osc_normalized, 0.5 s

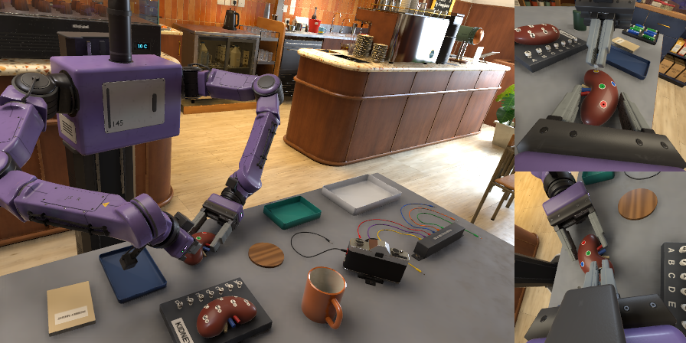R 572 -125 53, -15 70 -70, 99 5 -16, 8. L 540 -67 21, 22 -89 -40, -97 -25 0, 65. Camera 1065 -541 576, -56 70 -45, 73 67 13

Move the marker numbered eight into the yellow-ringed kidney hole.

[-0.001, -0.001, -0.002, 0.000, 0.000, 0.000, 1.00, -0.001, 0.001, 0.006, 0.000, 0.000, 0.000, -0.16]
